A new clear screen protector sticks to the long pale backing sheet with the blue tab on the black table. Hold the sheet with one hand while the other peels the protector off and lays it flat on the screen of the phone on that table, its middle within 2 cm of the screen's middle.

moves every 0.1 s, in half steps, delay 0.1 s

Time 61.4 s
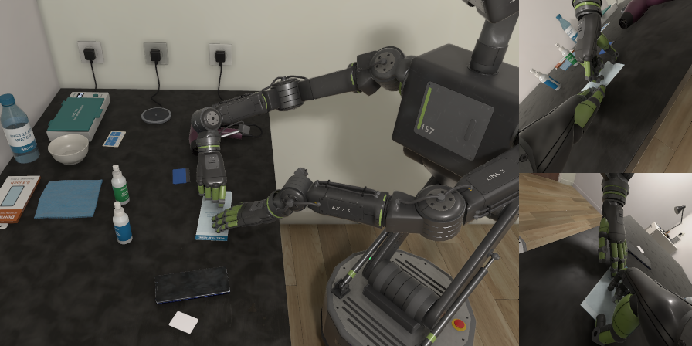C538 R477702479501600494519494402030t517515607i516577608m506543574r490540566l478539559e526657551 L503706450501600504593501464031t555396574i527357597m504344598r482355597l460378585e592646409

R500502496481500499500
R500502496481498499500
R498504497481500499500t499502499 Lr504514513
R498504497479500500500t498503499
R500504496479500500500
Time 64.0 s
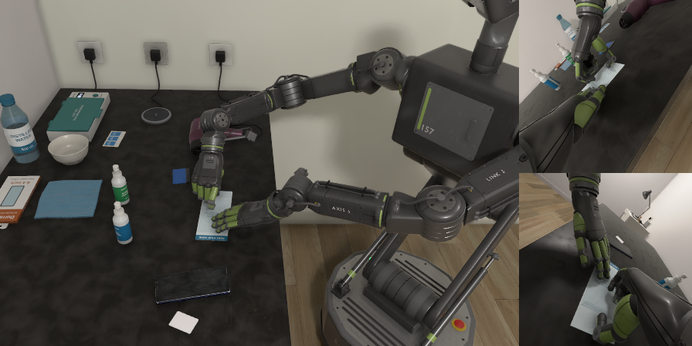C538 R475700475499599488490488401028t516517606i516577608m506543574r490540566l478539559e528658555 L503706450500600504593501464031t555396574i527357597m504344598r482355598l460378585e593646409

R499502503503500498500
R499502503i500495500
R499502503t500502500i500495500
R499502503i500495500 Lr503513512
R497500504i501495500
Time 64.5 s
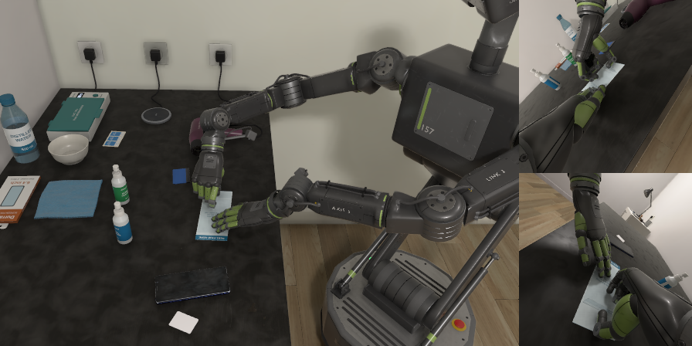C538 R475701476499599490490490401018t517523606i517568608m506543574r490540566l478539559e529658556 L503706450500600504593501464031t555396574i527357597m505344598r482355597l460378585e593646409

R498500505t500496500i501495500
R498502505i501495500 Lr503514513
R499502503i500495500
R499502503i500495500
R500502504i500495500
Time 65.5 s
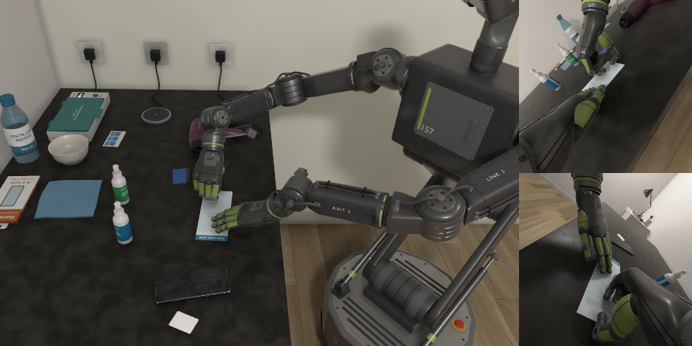C538 R475701480499599490490490401014t517519606i519553608m506543574r490540566l478539559e529657558 L503706450500600504593501464031t555396574i527356597m504344598r482355597l460378585e593646409

R498502501t500509498i501494496m500500497r500500498l501500498
Rt500505500i500499500m500501500r500500501l501500500 Li500501501
Rt501505500m500500501r500500501 Li500499500
R499500498t501504501 Lr503514512
Rt501505500
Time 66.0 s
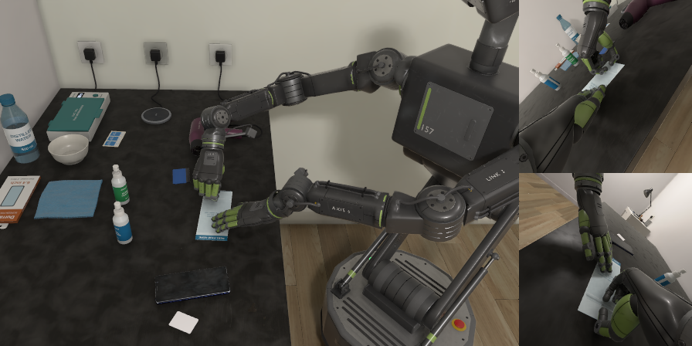C538 R475701480499599490490490401005t517528606i519551608m507543574r490540566l479539559e530657558 L503706450500600504593501464031t555396574i526356597m504344599r482355598l460378585e593646409

Rt500505500 Li500500499m501530525
Rt500505500 Li500501500r503514513
Rt500505500 Lr503515513
Rt500505500 Li500501502
Rt500505500 Li500501502m502531525
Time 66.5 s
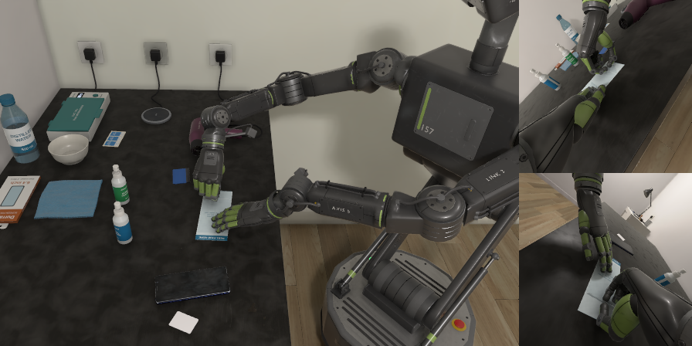C538 R475701480499599490490490401000t518535607i519551608m507543574r490540566l479539559e530657558 L503706450500600504593501464031t555396574i527356596m504344598r482355597l460378585e592646409

Rt500505500 Lr503514513
Rt500505500
Rt500502498i500498499
Rt501508494i502492495m500500498r500500498l500500499 Lr504514514
Rt502513491i503487491m500500497r500500497l500500497
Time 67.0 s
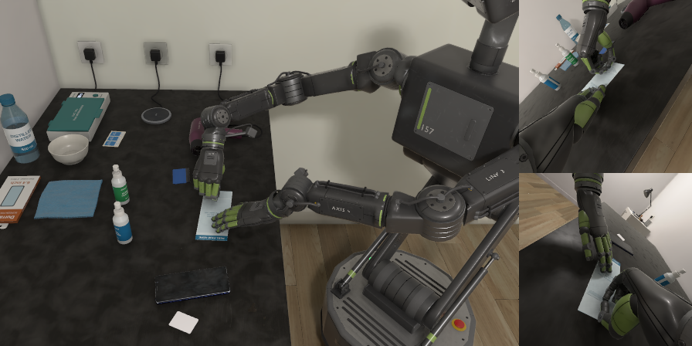C538 R475701480499599490490490401000t518538607i519551608m507543574r490540566l479539559e530657558 L503706450500600504593501464031t555396574i526356597m504344598r482355597l460378585e592646409

Rt502516489i503486489m500500497r500500497
Rt502515490i503486490m500500497r500500497l501500497
Rt502516490m500500497r500500497 Li500501501
Ri503485489m500500497r500500497l501501498
R500494500m500500497r500500497l500501498
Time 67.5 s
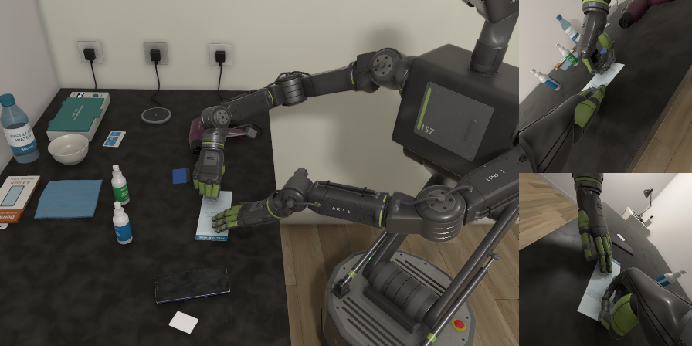C538 R475701480499599490490490401000t518539606i520550608m507544568r490540561l479539555e530657558 L503706450500600504593501464031t555396574i527357597m505344598r483355597l460378585e593646409

R498486501
R499478494m500500497r500501497l500500498
R498470488500502500500 Lm501530525
R497468479498502501500 Lr503514513
R498470471494500501500m500501498r499501499l500501499
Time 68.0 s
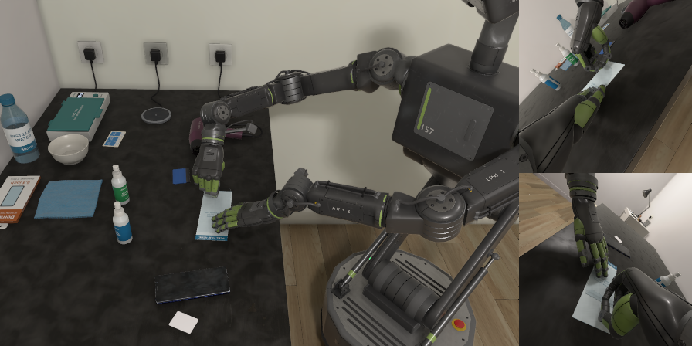C538 R475695477499599489489489401000t518540606i520551608m507544565r491541557l479540552e528655558 L503706450500600504593501464031t555396574i527357597m505344598r483355597l460378585e593646409

R498476467488500502500
R497480465483500503500 Lm501531525r503515513
R477464471487500501500r500501499l500501499
R452442479493500499500
R454444487
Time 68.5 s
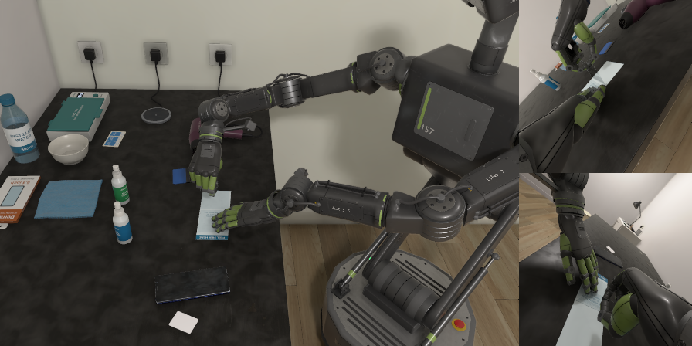C538 R471688470499598480490480403000t519537610i520548607m507545563r490542556l478542551e526656551 L502706451500600504593501464032t555396574i527356596m504343597r483355597l460378585e592646409

Rt501522485i503485488r500501499 Lm502530526r502515514
R507480501t501524482 L531550485i500503504m502533527
R529498502 Lm503531526
R526498502497500502500 Lm502531526r500516515
hold
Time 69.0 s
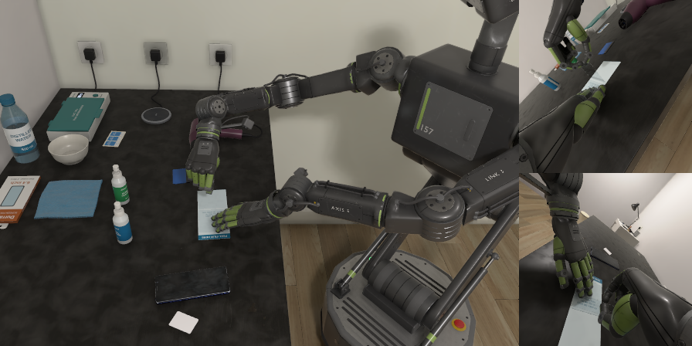C538 R473687469497597478490478403000t515537610i520547607m507545563r490543556l478542551e527657554 L503706450500600504593501464031t555396574i528357597m506344598r485355597l460378585e593646409

R502496499t505522485 Li498501502
Lm499530525r498515514
L522546490i498501501r497515514
R502502499 L520518491m498530525
R501508497 L518484492i497501501r496515514
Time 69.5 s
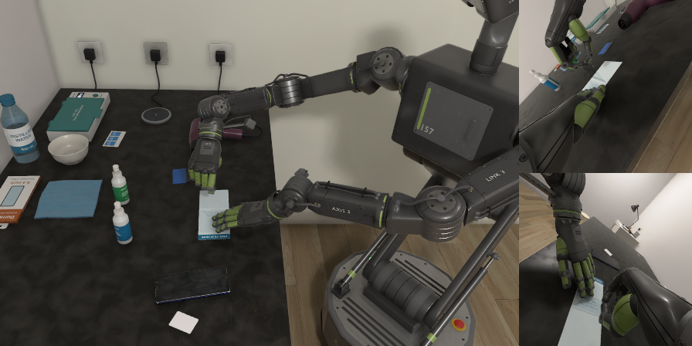C538 R474687469498597477490477403000t515537610i520548607m507545563r490543556l478542551e527657554 L503705450501600503593500463030t555396574i527357598m505345600r484357600l460378585e593645408

R499508498 L514466492i499500500m500530524
R498504501 L514460497i501499499r499508506
L523464512495490482500m502522514r500498498e487462510
L534466529496480484500m501513507r501489490
R503498501 L544472542496472489500m501503502r501488489
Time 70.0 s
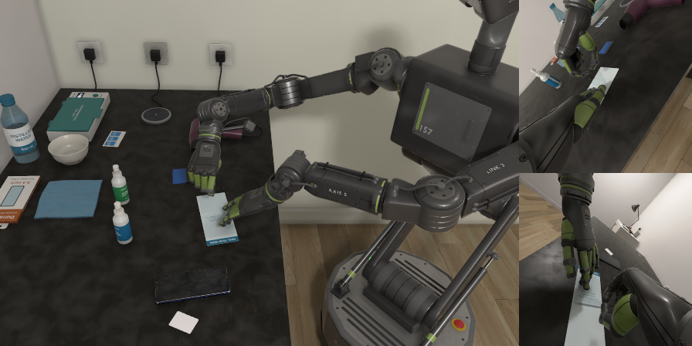C538 R473689469498597478490477403000t515538609i520548608m507545563r490543556l478542551e527657554 L508695452515599501595486471015t555396574i527356597m504376624r482365607l460378585e590637408

L549478551497468490500m500485491r501491491
L551482554498466492500m500477485
Rt506521486i503485487 L551484554498464492500m500480485r500498498
L541486546499470494500m500489490
L530490534500480496500m500494494
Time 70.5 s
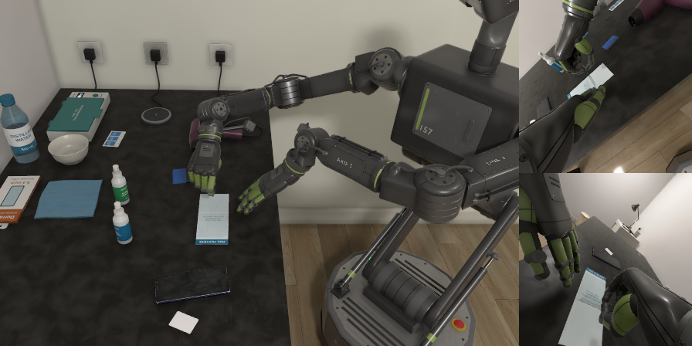C538 R473689469498597478490478403000t515538609i520548608m507545563r490543556l478542551e527657554 L520691466521598504598479501027t555396574i527356597m505352608r482355597l460378585e589632410

L518494515499490498500m500495494
L507496505499496498500
hold
hold
hold
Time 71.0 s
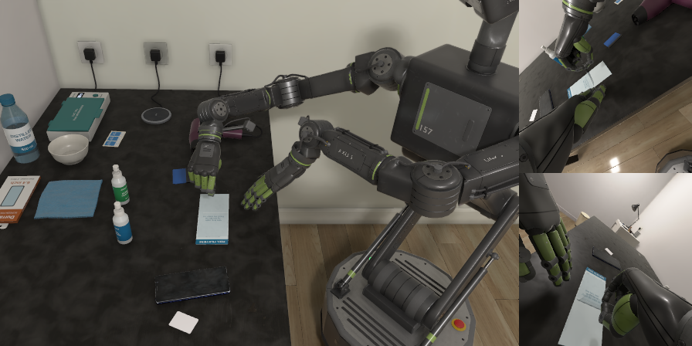C538 R473689469498597478490478403000t516538609i520548608m507545563r490543556l478542551e527657554 L522690469522597504597478506030t555396574i527356597m505347602r482355597l460378585e588632411

Rt507521487i504485486
R504496500
R505494502
R505494502
hold
hold
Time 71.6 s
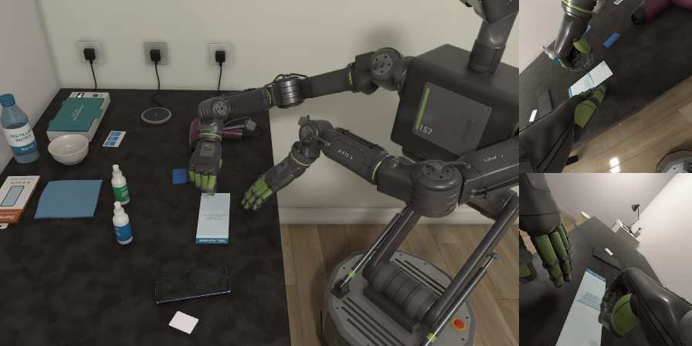C538 R474688470498597478490478403000t517538609i520548607m507545563r490543556l478542551e528657555 L522690469522597504597478506030t555396574i527356597m505347602r482355597l460378585e588632411

hold
Lr500502502l501501502
Lr502510509l503502504
Lr503510509l504502503
R503496501 Lr502510509l502503503
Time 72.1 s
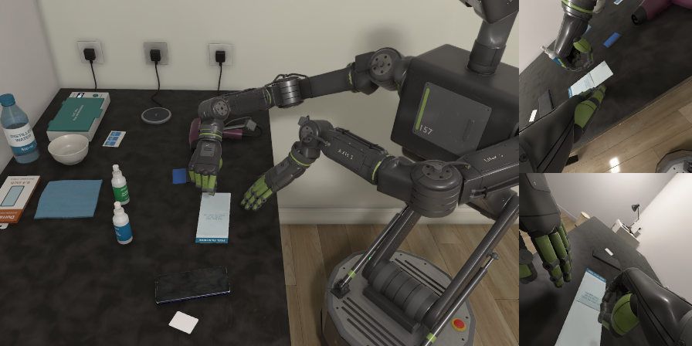C538 R474688470498597478490478403000t517538609i520548607m507545563r490543556l478542551e528657555 L522690469522597504597478506030t555396574i527356597m505347602r484362603l462378587e588632411

Lr500511508l498508508
Lr497511508l494509508
Lr494512507l495510507
Lr496512506l495510506
Lr498512506l496511506
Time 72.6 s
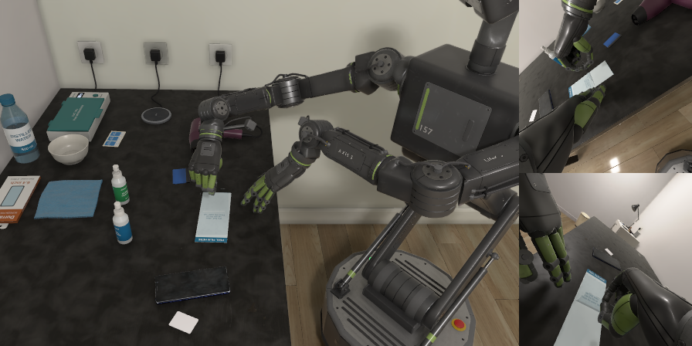C538 R474688470498597478490478403000t517538609i520548607m507545563r490543556l478542551e528657555 L522690469522597504597478506030t555396574i527356597m505347602r480379616l458392599e588632411

Lr501512505l496511505
Rt505520488i504484485 Lr501512504l498511505
Lr502513504l500511504
Lr502513503l502510504
Lr502513502l503510503
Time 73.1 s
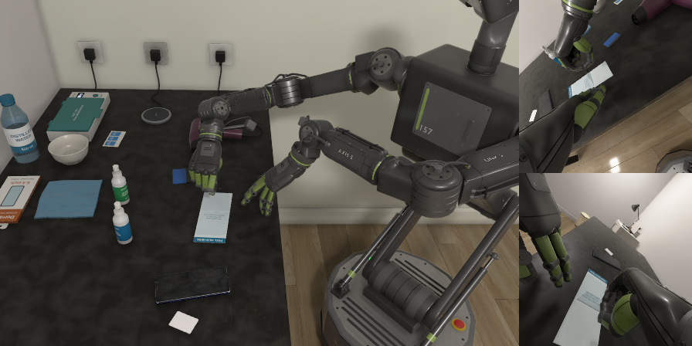C538 R474688470498597478490478403000t518538609i520548607m507545563r490543556l478542551e528657555 L522690469522597504597478506030t555396574i527356597m505347602r481399624l455410607e588632411

Lr502513501l503510502
R504498491 L503500501r502513501l503510502
R507498480 L500502500r501513500l503510501
R509498467 L498504501r501513499l504510501
R512498456e492502477 L498504501r502513498l504510500
